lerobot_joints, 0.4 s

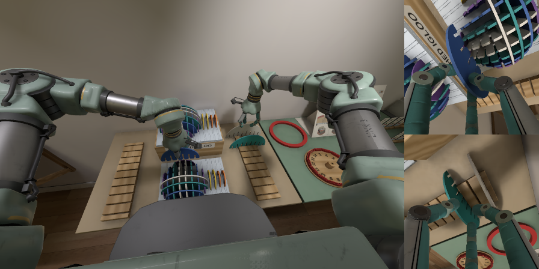R joints 96 34 -119 64 -97 84 -119, 608 -310 166, -2 0 -100, 50 -86 -2, 31, tips 0 -31 147, 8 5 147, -27 15 147. L joints 99 21 -107 118 -125 90 -108, 432 50 212, 15 1 -99, -99 0 -15, 26, tips 0 3 144, 26 -15 147, -26 -14 147. Torso joints 451. Base. Camera 105 -12 684, 65 -7 -76, -11 -99 0
{"right_j1.pos": 95.8, "right_j2.pos": 33.8, "right_j3.pos": -118.6, "right_j4.pos": 63.7, "right_j5.pos": -97.2, "right_j6.pos": 83.8, "right_j7.pos": -118.9, "right_grip.pos": 22, "right_thumb_x.pos": 0.0, "right_thumb_y.pos": -30.8, "right_thumb_z.pos": 147.0, "right_index_x.pos": 8.4, "right_index_y.pos": 5.1, "right_index_z.pos": 146.9, "right_middle_x.pos": -26.6, "right_middle_y.pos": 15.4, "right_middle_z.pos": 146.9, "left_j1.pos": 98.8, "left_j2.pos": 20.9, "left_j3.pos": -106.6, "left_j4.pos": 118.4, "left_j5.pos": -125.0, "left_j6.pos": 90.4, "left_j7.pos": -108.2, "left_grip.pos": 18, "left_thumb_x.pos": 0.0, "left_thumb_y.pos": 2.9, "left_thumb_z.pos": 143.5, "left_index_x.pos": 26.3, "left_index_y.pos": -14.7, "left_index_z.pos": 147.0, "left_middle_x.pos": -26.4, "left_middle_y.pos": -14.5, "left_middle_z.pos": 147.1, "t1.pos": 451.4, "forward.pos": 0.0, "left.pos": 0.0, "turn_left.pos": 0.0}

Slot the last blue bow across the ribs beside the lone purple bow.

{"right_j1.pos": 89.6, "right_j2.pos": 28.3, "right_j3.pos": -117.5, "right_j4.pos": 42.6, "right_j5.pos": -93.6, "right_j6.pos": 84.9, "right_j7.pos": -134.0, "right_grip.pos": 22, "right_thumb_x.pos": 0.0, "right_thumb_y.pos": -30.7, "right_thumb_z.pos": 147.1, "right_index_x.pos": 8.6, "right_index_y.pos": 5.3, "right_index_z.pos": 147.0, "right_middle_x.pos": -26.5, "right_middle_y.pos": 15.4, "right_middle_z.pos": 147.2, "left_j1.pos": 97.4, "left_j2.pos": 19.8, "left_j3.pos": -107.2, "left_j4.pos": 118.0, "left_j5.pos": -126.6, "left_j6.pos": 89.7, "left_j7.pos": -106.6, "left_grip.pos": 16, "left_thumb_x.pos": 0.0, "left_thumb_y.pos": 0.1, "left_thumb_z.pos": 142.1, "left_index_x.pos": 26.1, "left_index_y.pos": -12.6, "left_index_z.pos": 146.6, "left_middle_x.pos": -26.2, "left_middle_y.pos": -12.6, "left_middle_z.pos": 147.0, "t1.pos": 451.4, "forward.pos": 0.0, "left.pos": 0.0, "turn_left.pos": 0.0}
